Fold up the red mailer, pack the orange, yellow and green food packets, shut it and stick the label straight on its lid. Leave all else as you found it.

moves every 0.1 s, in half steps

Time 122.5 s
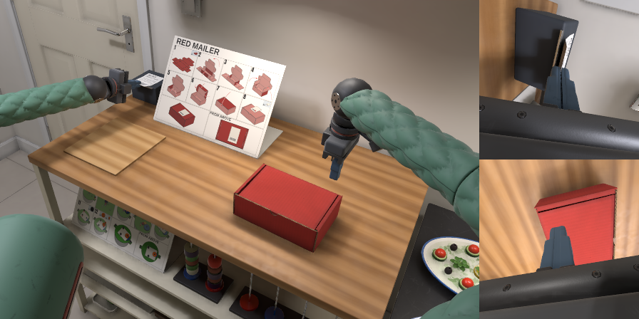C538 R565665445500600500446500416000e600602322 L416682593548531582516405527000e311650449

L504466504
L506458503
L504450504
L502440502
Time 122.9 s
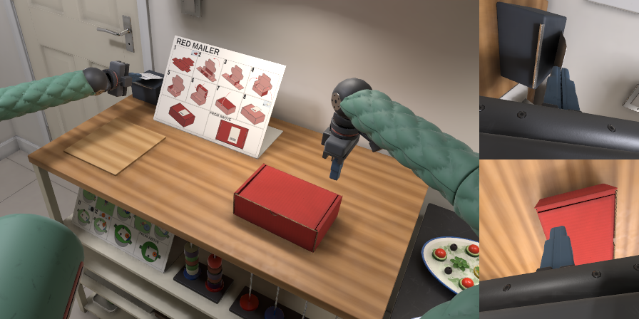C538 R565665445500600500446500416000e600602322 L417675595548531582516405527000e312647449

L496430478
L486426449
L472444412e446500462
L468470387e428516448
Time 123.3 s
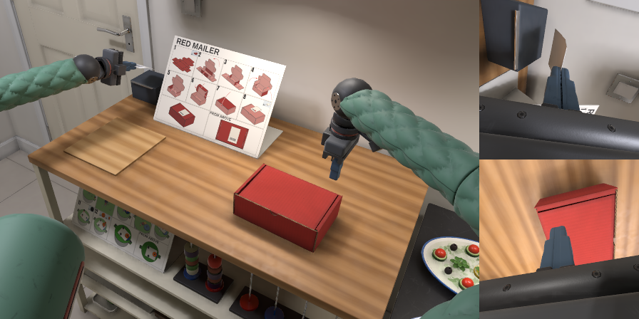C538 R565665445500600500446500416000e600602322 L414662585548531582516405527000e305644443

L476488372
L494494372
L531496380
L566498388500502500500
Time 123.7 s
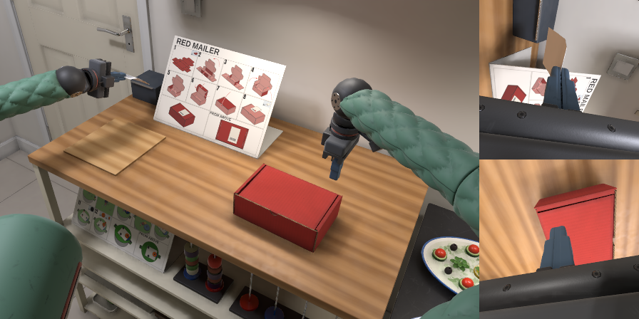C538 R565664445500600500446500416000e600602322 L413661560548531582516405527000e291651432

L590498400e516492514
L596500403e529484525
L600496405500502500500e538478532
L596500407
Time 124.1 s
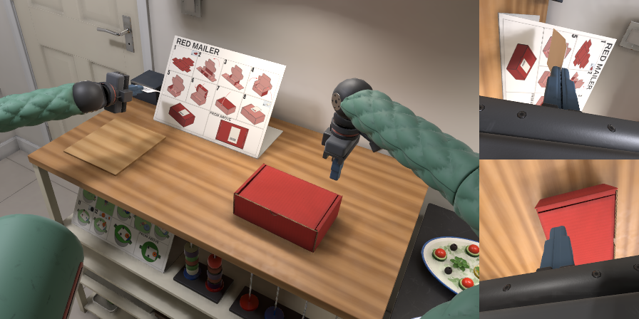C538 R565665445500600500446500416000e600602323 L432661540548531582516405527000e294649435

L597498409500502500500
L597500409
L597500411500502500500e563474545
L599498409e567468547
